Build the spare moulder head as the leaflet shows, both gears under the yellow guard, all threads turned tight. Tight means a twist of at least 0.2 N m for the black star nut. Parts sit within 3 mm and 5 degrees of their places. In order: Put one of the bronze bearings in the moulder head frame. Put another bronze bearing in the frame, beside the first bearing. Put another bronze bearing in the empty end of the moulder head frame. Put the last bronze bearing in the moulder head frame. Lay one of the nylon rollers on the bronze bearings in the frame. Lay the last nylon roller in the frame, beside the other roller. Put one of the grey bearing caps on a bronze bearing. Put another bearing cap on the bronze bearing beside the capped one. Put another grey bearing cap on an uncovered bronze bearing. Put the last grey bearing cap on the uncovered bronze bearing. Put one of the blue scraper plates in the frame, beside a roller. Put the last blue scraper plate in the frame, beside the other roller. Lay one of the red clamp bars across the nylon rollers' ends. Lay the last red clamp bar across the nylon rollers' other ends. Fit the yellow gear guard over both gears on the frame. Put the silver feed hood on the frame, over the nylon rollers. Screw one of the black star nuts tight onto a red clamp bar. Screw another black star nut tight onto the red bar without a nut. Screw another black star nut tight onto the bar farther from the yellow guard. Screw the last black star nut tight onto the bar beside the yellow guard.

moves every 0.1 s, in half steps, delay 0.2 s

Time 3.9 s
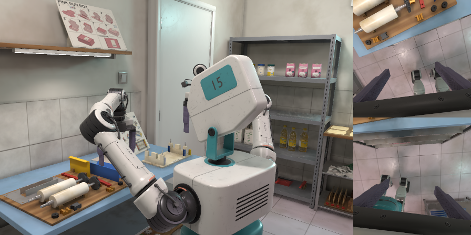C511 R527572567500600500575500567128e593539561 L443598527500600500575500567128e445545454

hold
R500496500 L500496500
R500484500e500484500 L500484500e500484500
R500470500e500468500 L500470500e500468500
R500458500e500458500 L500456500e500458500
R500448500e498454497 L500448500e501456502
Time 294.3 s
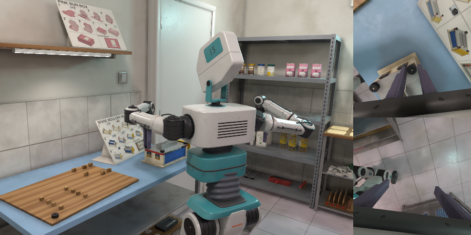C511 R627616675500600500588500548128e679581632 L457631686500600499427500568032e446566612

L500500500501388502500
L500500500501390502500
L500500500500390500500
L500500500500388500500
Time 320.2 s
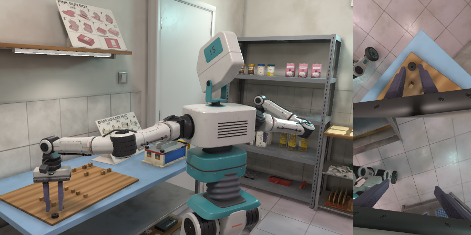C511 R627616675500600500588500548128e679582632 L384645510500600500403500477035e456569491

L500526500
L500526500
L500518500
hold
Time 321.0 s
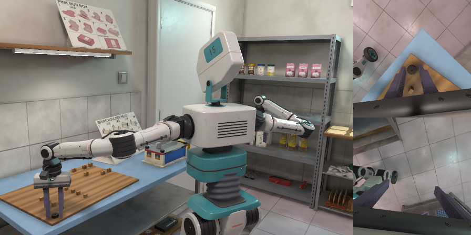C511 R627616675500600500588500548128e679582632 L384651510500600500403500477035e456569491

L500500500
hold
hold
hold
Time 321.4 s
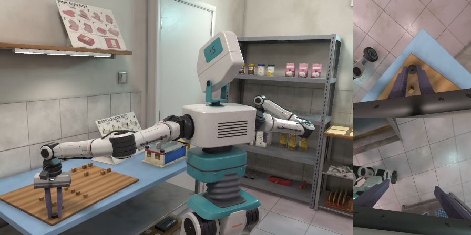C511 R627616675500600500588500548128e679582632 L384651510500600500403500477025e456569491

L500502500
L500520500
L500532500
L500518500e498510501
L501490502
L506462511502496499500
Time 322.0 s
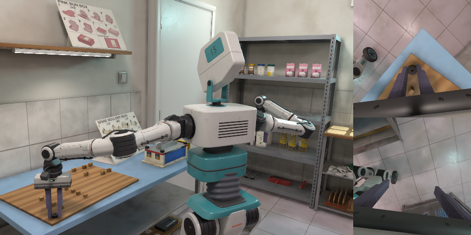C511 R628616675500600500588500548128e679582632 L384651510499600500403499477024e455569491

L514440525500492500500
L525448549500486500500
L534468570499478498500e505496496
L540482585500472497500e500502500
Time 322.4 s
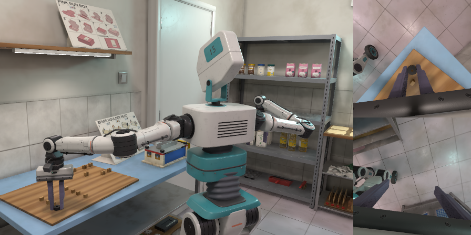C511 R627616675500600500588500548128e679581632 L386643514499600500404499473024e457568490

L546486593502468499500e496500501
L549488596502466499500e491498504
L550488598502464499500e483500511
L550488598502462499500e477502515
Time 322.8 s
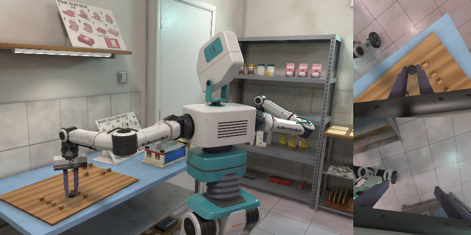C511 R627616675500600500588500548128e679581632 L395639532500600499412499453024e458567490

L549488596502460499500e470500520
L549486596502460499500e464502525
L549486596500458500500
L549488596500458500500
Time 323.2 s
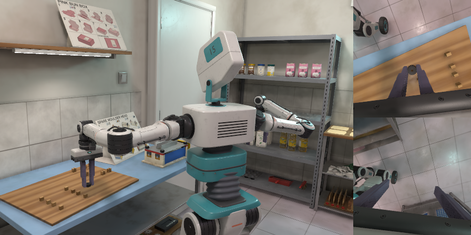C511 R627616675500600500588500548128e679581632 L406636553500600500429500430024e453567493

L549488596502458499500
L550488598502458499500
L550488598502456499500
L547488598502456499500
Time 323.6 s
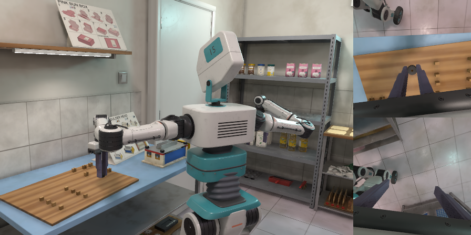C511 R627616675500600500588500548128e679582632 L418633577500600500457499410024e440567505

L544488597502456499500
L544486597500458500500
L544486600500458500500
Re500502500 L544488600502458499500e463494604
